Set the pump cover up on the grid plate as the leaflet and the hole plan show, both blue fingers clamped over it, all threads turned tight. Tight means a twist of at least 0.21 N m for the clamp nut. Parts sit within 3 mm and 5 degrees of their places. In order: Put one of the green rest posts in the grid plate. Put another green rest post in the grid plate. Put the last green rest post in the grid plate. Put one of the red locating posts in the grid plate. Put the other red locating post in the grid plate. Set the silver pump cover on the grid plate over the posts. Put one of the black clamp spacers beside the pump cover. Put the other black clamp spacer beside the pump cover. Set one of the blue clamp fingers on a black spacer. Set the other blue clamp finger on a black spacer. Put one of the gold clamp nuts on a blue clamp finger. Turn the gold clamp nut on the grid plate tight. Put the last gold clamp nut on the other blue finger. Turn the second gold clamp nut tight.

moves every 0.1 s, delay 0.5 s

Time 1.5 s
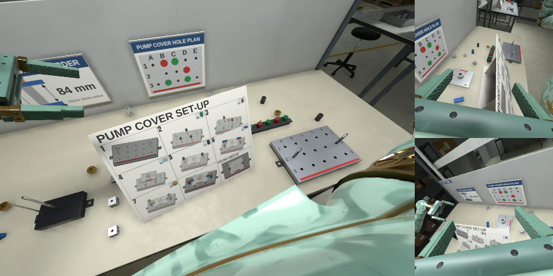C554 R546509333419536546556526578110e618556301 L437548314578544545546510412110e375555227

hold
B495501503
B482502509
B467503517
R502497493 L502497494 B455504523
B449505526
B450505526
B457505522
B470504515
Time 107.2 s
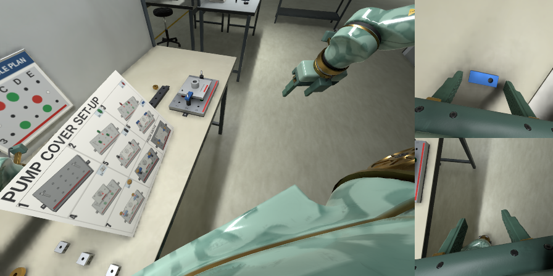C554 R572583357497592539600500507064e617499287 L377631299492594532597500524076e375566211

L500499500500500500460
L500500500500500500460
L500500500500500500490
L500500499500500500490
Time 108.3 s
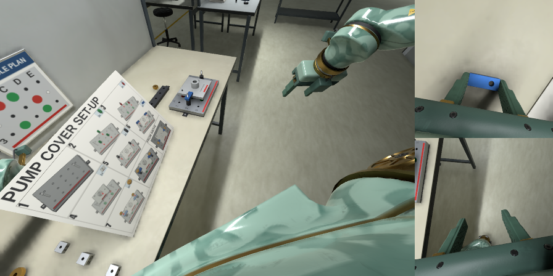C554 R572583357497592539600500507064e617499287 L377633300492594532597500525053e375567212

L500477498500499500500
L501469494500498500500
L500460490501497500500
L501455488501496500500
L501451486501496500500
L501451486500495500500
L500452486500495500500
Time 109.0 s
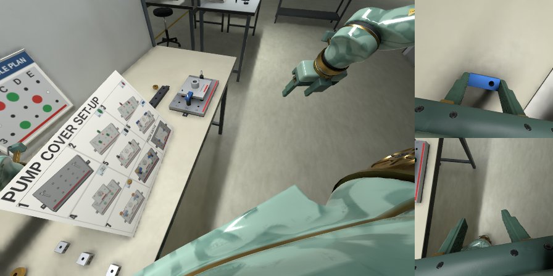C554 R572583357497592539600500507064e617499287 L377628299491594532597500525053e375564211

L500452486501495500500
L500451485501495500500
L501451485501495500500
L501451486500496500500
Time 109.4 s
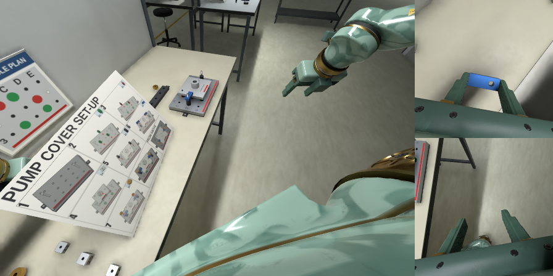C554 R572583357497592539600500507064e617499287 L377609295489594533595501530053e371556205

L500451486500496500500
L500451485501495500500
L501452485501495500500
L501456487500496500500
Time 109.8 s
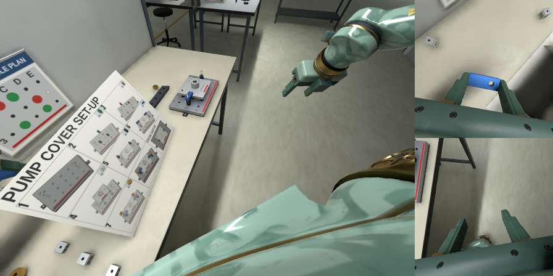C554 R572583357497592539600500507064e617499287 L377589288486593534593501537053e370547200

L501461489500496500500
L500469491
L500477493500498500500
L500488496
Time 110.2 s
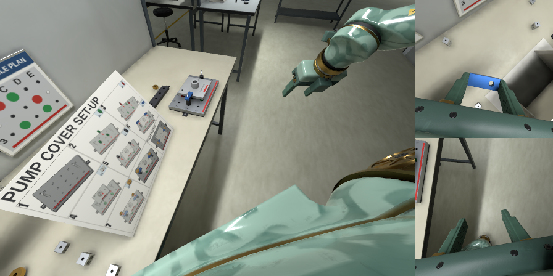C554 R572583357497592539600500507064e617499287 L378568282483592534590500544053e369540197

hold
hold
hold
B502497500
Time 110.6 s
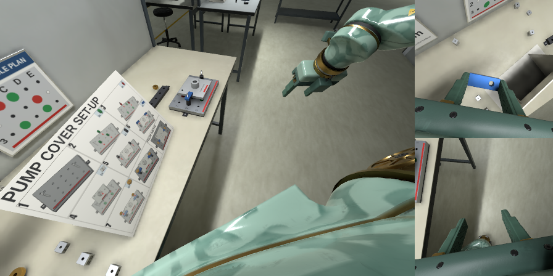C554 R572583357497592539600500507064e617499287 L378553277481592534588500548053e369534198

B505491502
B508484504
L502499502 B511478505
B514472506
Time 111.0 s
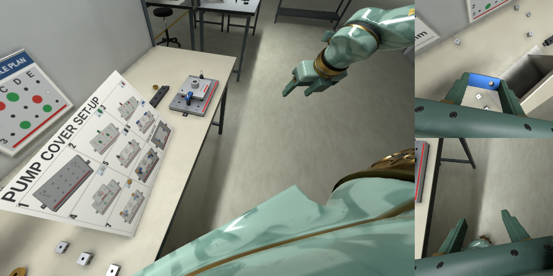C554 R572583357497592539600500507064e617499287 L378549276481592533587500549053e369533198

B517466508
B521461510
B524455511
B526450512
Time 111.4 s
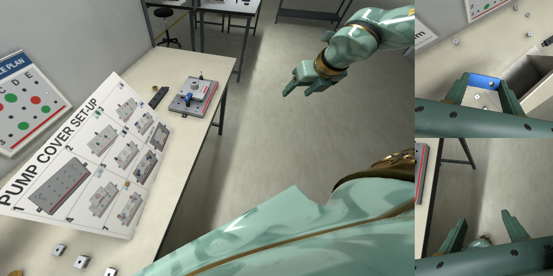C554 R573582357497592539600500507064e618499289 L378549276481592534587500549053e370533199

B528447513
L501499500 B530443514
B531440515
B532438515
